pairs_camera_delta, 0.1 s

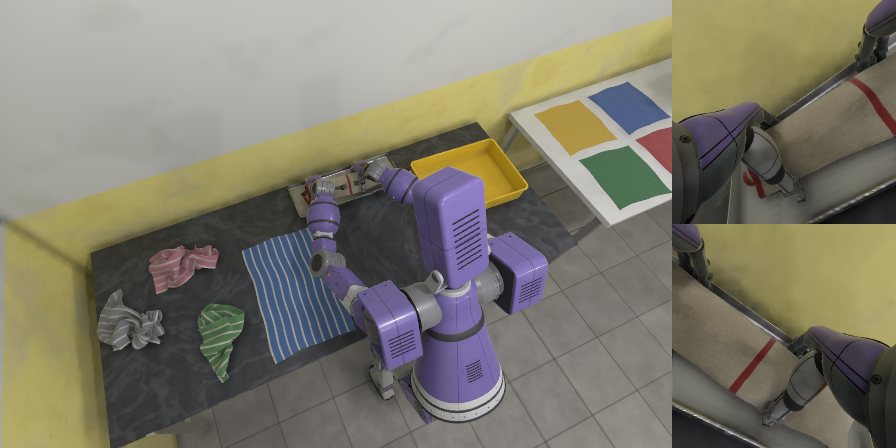R 97 -188 1580, -1 46 89, -38 -82 42, 92, tips 15 -7 124, 21 100 125, 4 100 125, -12 100 122. L -73 -128 1542, -1 46 89, 38 82 -42, 92, tips 15 7 125, 21 -100 125, 4 -100 125, -13 -101 121. Base. Camera 1308, 0 -49 -87

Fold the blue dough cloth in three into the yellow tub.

R: position x=+0 y=-8 z=-14 rotation rx=+0.9 ry=+0.0 rz=+0.0 thumb thumb_x=+0 thumb_y=+0 thumb_z=+0 index index_x=+0 index_y=+0 index_z=+1 middle middle_x=+0 middle_y=+0 middle_z=+0 ring ring_x=+0 ring_y=+0 ring_z=+0 | L: position x=+0 y=-8 z=-13 rotation rx=+0.3 ry=-0.1 rz=+0.0 grip=+1 thumb thumb_x=+0 thumb_y=+1 thumb_z=+0 index index_x=+0 index_y=+0 index_z=+0 middle middle_x=+0 middle_y=+0 middle_z=+0 ring ring_x=+0 ring_y=+0 ring_z=+0 | base forward=+0 left=+0 turn_left=+0.0
